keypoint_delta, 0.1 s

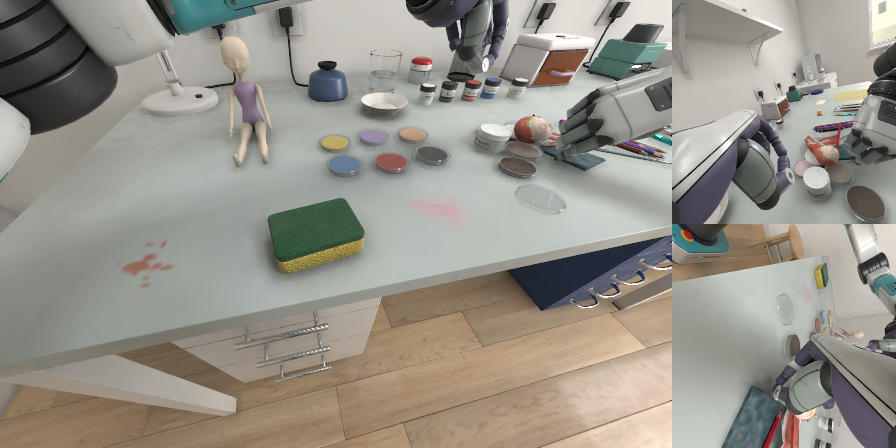R 374 189 335, -1 84 55, -97 13 -22, 0, tips 16 41 122, 18 52 120, 7 35 81, -8 30 71, -17 31 63. L 227 84 396, 54 84 -2, -57 34 -75, 0, tips 17 -40 104, 20 -52 101, 7 -34 78, -8 -30 71, -17 -31 63. Camera 209, 0 73 68, 100 0 0

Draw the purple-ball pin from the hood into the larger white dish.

R501506500t500506498i501497499m500499499r500500498l501500500 L500500500t501498499i500502499m500500500r500500499l500500500
